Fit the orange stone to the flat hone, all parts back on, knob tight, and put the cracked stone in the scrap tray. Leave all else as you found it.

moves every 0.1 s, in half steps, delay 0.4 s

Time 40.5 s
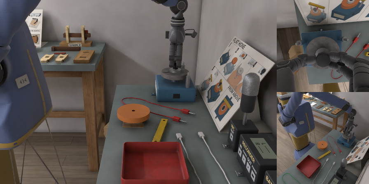C523 R542597556500600500492500400030t500471658i515525660m485524660e442474499

R503494501500420500500e505506502
R503494501500424500500e507506501
R501494502500452500500
R501494502500482500500
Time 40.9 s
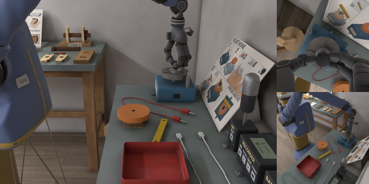C523 R542597556500600500551500414030t500471658i515525660m485524660e442473498

hold
hold
hold
R501496502t500509496i500492497m500493497e514510493
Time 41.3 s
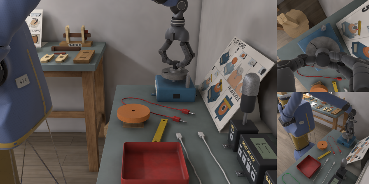C523 R542597556500600500583500444030t500471658i515525660m485523660e442473498

R501498502t500501500i500499500m500499500e519512488
R501500502t500499500i500501500m500501500e518512491
R501502502500508500500t500498500i500503500m500503500e519514493
R502502504500548500500t500497500i500504500m500504500e527520482
R499500503500592500500t500494500i500508500m500509500
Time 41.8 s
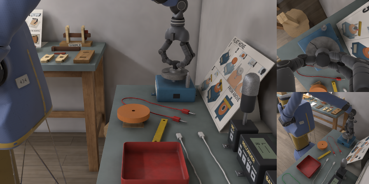C523 R542597556500600500583500444031t500471658i515525660m485523660e443474497

R498500501500610500500t500493502i500508500m500510500
R496498502500612500500t500496501m500507500
R496498502500610500500t500499500
R496498502498612501500t500502499
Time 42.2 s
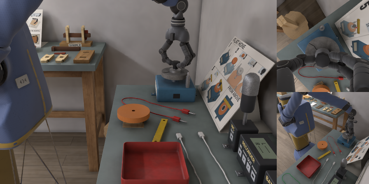C523 R542597556500600500574500433036t500468659i515527661m485526660e446476494

R499498503498612501500
R499498503498612501500
R498498501500610500500
R496498502500606500500
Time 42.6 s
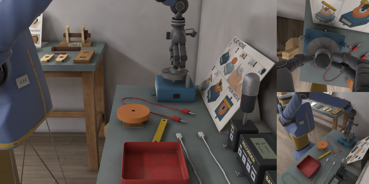C523 R542598556500600501500501400050t500462660i515535661m485535660e453481485

R496498502498598501500e529532490
R497498504498588501500e516520501
R497496504498586501500
R498498501498592501500
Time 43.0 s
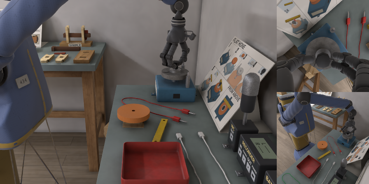C523 R542598556500600501425500434049t500464659i515535661m485535660e461489479

R500498500500598500500
R498500501499600498500e526532489
R496498502498602501500
R496498505498604501500
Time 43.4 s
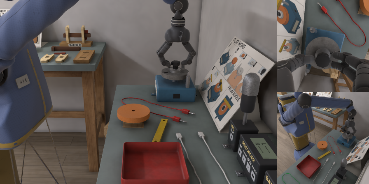C523 R542598556500600500400500498049t500464659i515535661m485535660e466494476

R499498503500602500500e522534495
R498500501500600500500
R498496501500600500500
R496498502500596500500e516522501
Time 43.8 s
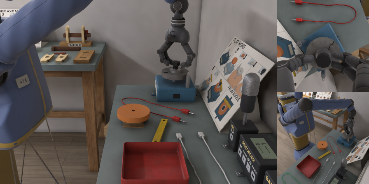C523 R542598556500600500425500566049t500464659i515535661m485535660e471500473

R496498502498594501500e507510505
R497498504498594501500e504506507
R499498503500594500500e505506504
R498498501500592500500e504506503
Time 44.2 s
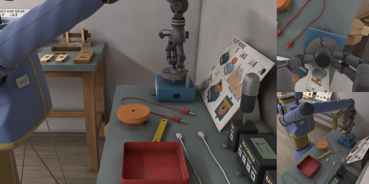C523 R542598556500600500492500600049t500464659i515535661m485535660e475507470

R498498501500594500500e502504504
R498498501499592498500e502504504
R497498504499584498500e504504503
R497498504500552500500
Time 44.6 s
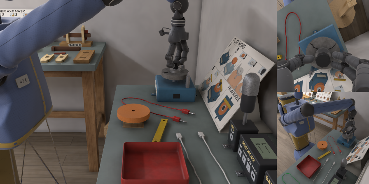C523 R542598556500600500559500581049t500464659i515535661m485535660e476508470

hold
hold
R498498501
Rt500505500i500495500m500495500
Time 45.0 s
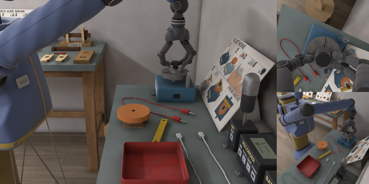C523 R542598556500600500596500526049t500464659i515535661m485535660e476508470

Re496494506
Ri500496499
Rt500506500i500494500m500495500e496494506
Ri500494500m500495500
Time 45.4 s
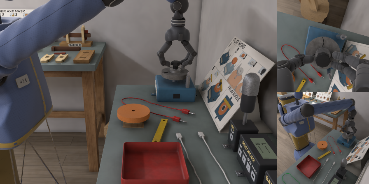C523 R542598556500600500598500519049t500464659i515535661m485535660e476508470

Rt500500499i500495500m500495500
Ri500494500m500495500
Rt500500499i500499499m500499500
R498498501500492500500t500508497i500495498m500496498
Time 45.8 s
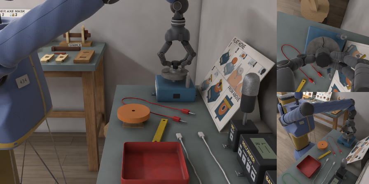C523 R542598556500600500598500519037t500470659i515529660m485529660e475507471

R496496502500456500500t500514494i500491495m500492496
R498494501500420500500t500517492i500487494m500489494e487480514
R499494503500402500500t500515493m500489495
R499492503500398500500t500516493i500486494m500488495
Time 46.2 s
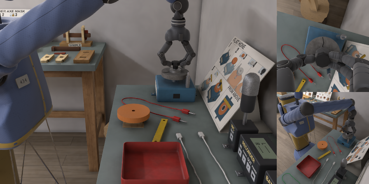C523 R542598556500600500598500519035t500468659i515526661m485525660e475506471

R499490503500398500500e478468518
R499490503500400500500e474464520
R497490504500398500500e474466520
R496490502502394499500e474468520
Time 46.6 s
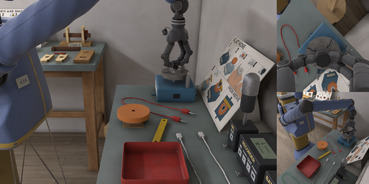C523 R542598556500600500570500571031t500471658i515525660m485524659e472503472

R498492501502394499500e472468521
R498490501500392500500
R496490502500392500500
R496492502502390499500
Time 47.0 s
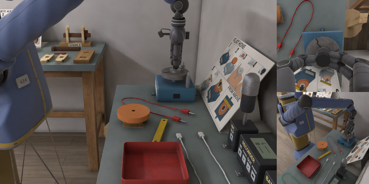C523 R542597556500600500502500600031t500471659i515525660m485524660e467495476

R498492501502390499500e470468529
R498492501500388500500
R498492501499388498500
R498492501502388499500
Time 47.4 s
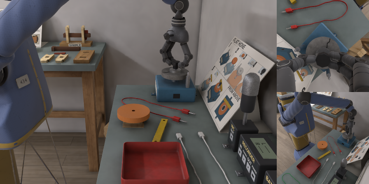C523 R542597556499600500428500570031t500472659i515525661m485524660e460488481

R497492499502388499500
R499494498500388500500e468478539
R500492500500392500500
R500492500500404500500
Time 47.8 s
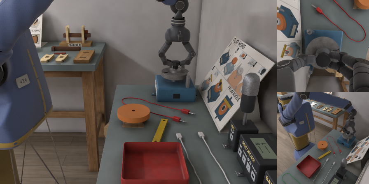C523 R542597556500600500400500492031t500472659i515525661m485524660e453481487

R499494498502416499500
R501494497500420500500e491496518
R502494499500420500500e502504508
R502494499500422500500e507506496
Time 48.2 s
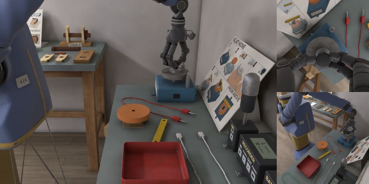C523 R542597557500600499431499428031t500472659i515525661m485524660e446475495

R502494499500420500500e505506497
R502494499500420500500e504504503
R502494499500420500500e505504502
R502494499501422502500e508506498
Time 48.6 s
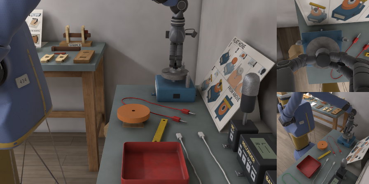C523 R542597556500600500493500400031t500472659i515525661m485524660e442473499

R502494499501422502500e507506501
R503494501500426500500e507506501
R503494501500454500500
R503494501500484500500
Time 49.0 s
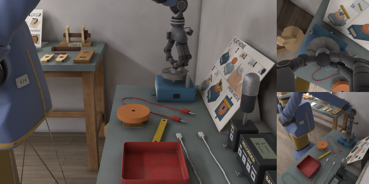C523 R542597556500600500552500414031t500472659i515525661m485524660e442473498

hold
hold
hold
Rt500508497i500493497m500494497e513510491
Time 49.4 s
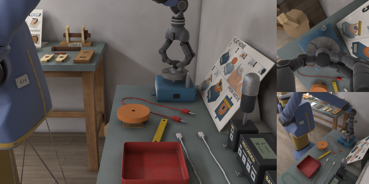C523 R542597556500600500583500444031t500471659i515525660m485524660e442473498

R503498501t500501500i500499500m500499500
Rt500499500i500501500m500501500e517512489
R501500502500508500500t500498500i500503500m500503500
R499502503500548500500t500497500i500504500m500504500
R499502503500592500500t500494500i500509500m500510500
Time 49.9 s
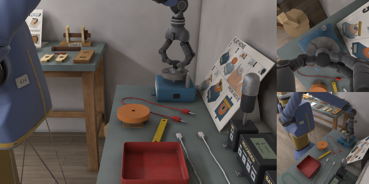C523 R542597556500600500583500444031t500471659i515525661m485524660e443474498

R498500501500614500500t500494501
R498498501498616501500t500497500
R496498502498614501500t500500499
R497498504497614499500
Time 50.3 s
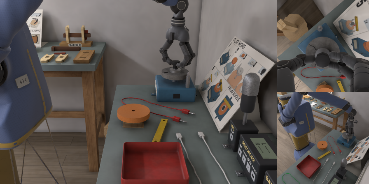C523 R542597556500600500568500426038t500467660i515528661m485527661e445475495

R496498502499612498500
R496498502500612500500
R498498501500610500500
R499498503498606501500
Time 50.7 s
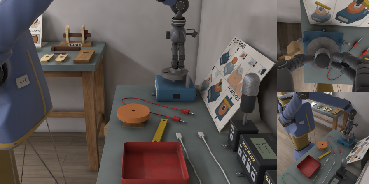C523 R542597556500600500487500401049t500463659i515535661m485535661e453481486

R497498504498598501500e529532492
R497500504498588501500e521524496
R496498502500584500500
R498498501500590500500
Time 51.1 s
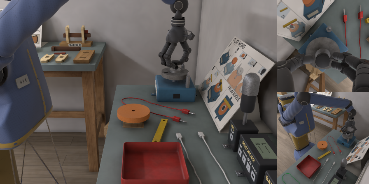C523 R542597556500600501418501443049t500463659i515535661m485535661e461488479

R498498501500600500500
R499498503498604501500e524534494
R497498504498602501500
R497498504498600501500
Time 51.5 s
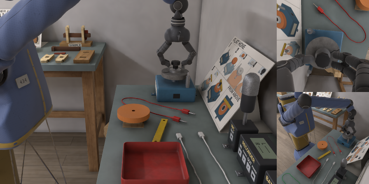C523 R542597556500600500400500507049t500463659i515535661m485535661e466494476

R498498501500598500500
R498498501500598500500e520530494
R498498501500596500500
R496498502498594501500e513522500
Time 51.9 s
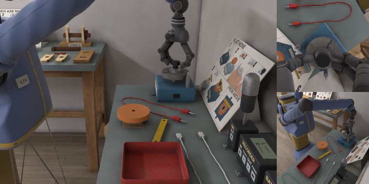C523 R542597556500600500434500575049t500464659i515535661m485535661e471501473

R498498501498596501500e506512504
R497498504500596500500e505506504
R497498504500570500500
R498498501500532500500
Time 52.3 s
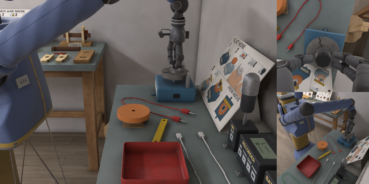C523 R542597556500600500501500600049t500464659i515535661m485535661e475507470

hold
hold
Rt500501500i500499500m500499500
Rt500505500i500495500m500495500e496492509
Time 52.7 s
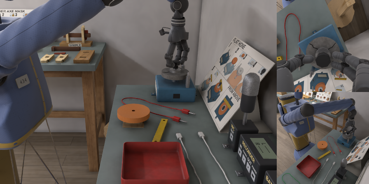C523 R542597556500600500556500583049t500464659i515535661m485535661e476508470

Ri500495500
Ri500496500e495492507
Rt500506500i500494500m500495500
Ri500494500m500495500
Rt500500499i500494500m500495500
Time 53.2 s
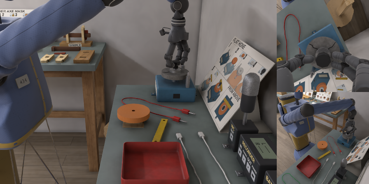C523 R542598556500600500557500582047t500465659i515534661m485534661e475508470

Rt500498499i500499499m500495499
R499498503500494500500t500502498i500497498m500498499
R498496501500458500500t500509496i500493496m500494497
R496494502499422498500t500515494i500488495m500491496
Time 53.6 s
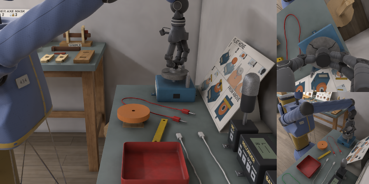C523 R542597556500600500556500583035t500470659i515528661m485528660e474506471

R496492502499404498500t500516493i500486494m500489495e483472515
R496490502500398500500i500485494m500488495e478468518
R497488504500396500500t500515494e479468520
R496488502500396500500t500515493e477468521
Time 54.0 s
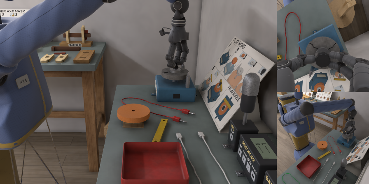C523 R542597556500600500545500589033t500470658i515526660m485525660e474505471

R496488502500396500500e476468519
R496488502500396500500e474468520
R496488502502392499500e472466521
R496488502502392499500e471466522
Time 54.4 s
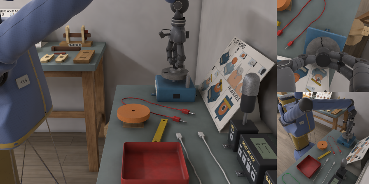C523 R542597556500600500473500596031t500472658i515526660m485524660e469499474

R498488501502392499500e470468524
R497490499500390500500
R497490499500386500500
R498490501502386499500
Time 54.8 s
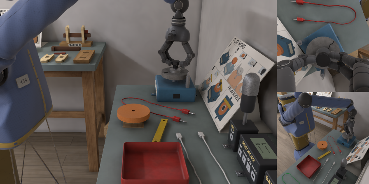C523 R542597556500600500412500548031t500472659i515525661m485524660e464491478

R499490498502388499500
R499490498502388499500
R500490500500388500500
R500490500500386500500e465476542
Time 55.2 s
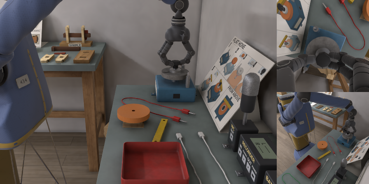C523 R542597556499600499402499478031t500472659i515525661m485524660e456484484

R502490499502390499500e466478540
R502490499502402499500e474486533
R502490499500412500500e484492526
R500494500500430500500e495498516
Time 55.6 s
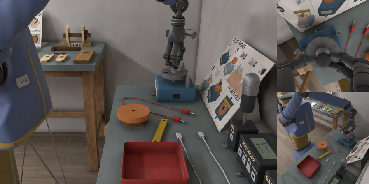C523 R542597557500600500462499408031t500472659i515525661m485524660e449478491

R498500501500462500500
hold
hold
hold
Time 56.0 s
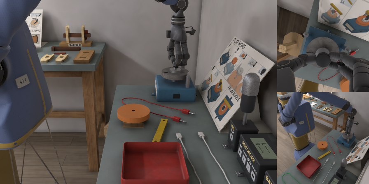C523 R542595556500600500535500406030t500472658i515525661m485524660e442473498

hold
R499482503e507504492
R496466502e507502483
R483464506500504500500e502498479
R463476515500508500500e502498477
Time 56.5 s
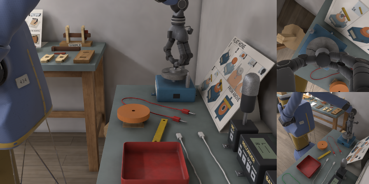C523 R542596556500600500550500413030t500472658i515525661m485524660e442473499

R441500526500514500500e512504462
R424524532500520500500e529516451
R418542533498524501500e533520459
R418550533498528501500e528520472
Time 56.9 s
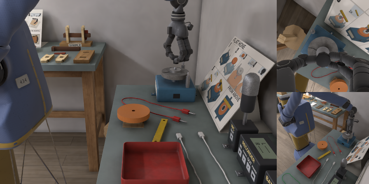C523 R541591557500600500549500413030t500472658i515525661m485524660e442472495

R421558534501530502500e527520482
R425564534501532502500e531526486
R432570530501532502500
R441574526500528500500
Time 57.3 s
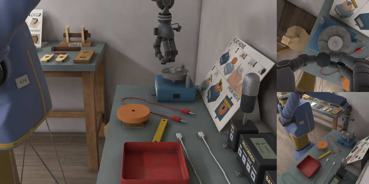C523 R528594562501600500539500408030t500472658i515525661m485524660e445474486

R452578520500524500500
R461576516500518500500
R478562509501512502500t500515493m500487494
R488546504
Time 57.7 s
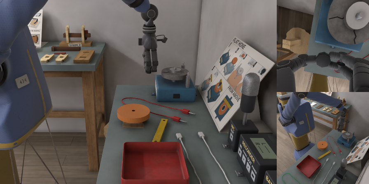C523 R511609569500600500513500401030t500472658i515525661m485524660e451478483

R496530502500502500500
R498520501
R498510501
hold
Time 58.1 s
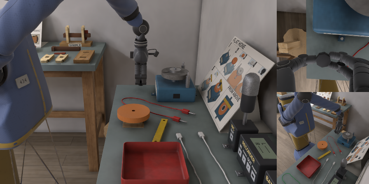C523 R503626572500600500499500400030t500472658i515525661m485524660e459487483

R498502501
hold
hold
R499500503t500508497i500492497m500493497
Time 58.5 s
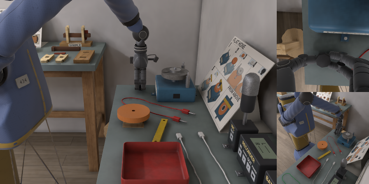C523 R502631572500600500498500400030t500472658i515525660m485524660e461489484

Rt500500501i500499500m500499500
R498498501t500499500i500501500m500501500
R498494501t500497500i500502500m500503500e496496502
R498478501t500497500i500504500m500504500
R498454501t500493501i500509500m500510500
R504428500t500490508i500512506m500512506
R512414496t500493506i500509506
R530408489i500504504
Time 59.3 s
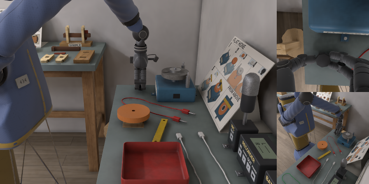C523 R503630572500600500498500400035t500469659i515527661m485526660e461489484

R548408480m500501501e466468495
R567418473e474476502
R578436469e487488509
R588454466t500500499
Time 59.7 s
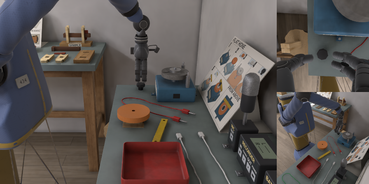C523 R503619572500600500498500400052t500462663i515536664m485536663e455482482

R594468463
R594484463
R586500465
R558516477
